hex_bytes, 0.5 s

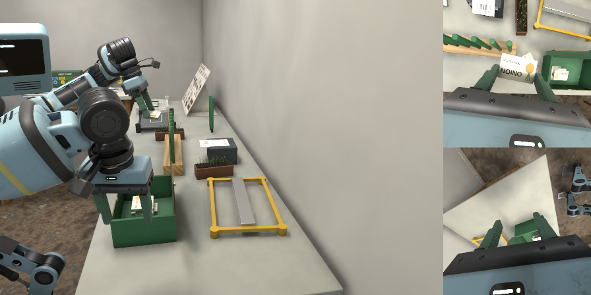R -173 335 514, 3 98 18, -100 2 5, 66. L -245 279 1068, 34 94 1, 3 0 -100, 74. Base. Camera 1307, 0 36 93, 100 0 0

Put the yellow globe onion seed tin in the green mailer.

80080080080080080066E8008008008008008006B96C63F8912
